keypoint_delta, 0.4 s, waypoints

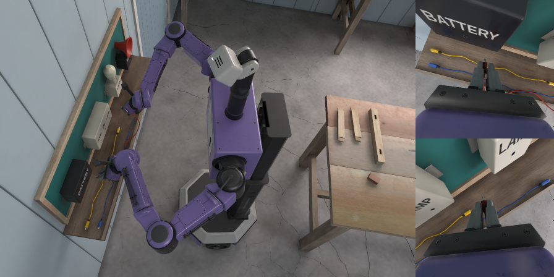R -295 1299 894, -50 80 32, 54 1 84, 13. L -346 1290 539, -62 79 1, 3 1 100, 12. Base. Camera 1417, 7 87 50, 100 -8 0

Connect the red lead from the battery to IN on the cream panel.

R499474410492498470468498453 L494476436512500528500501541 B500500499
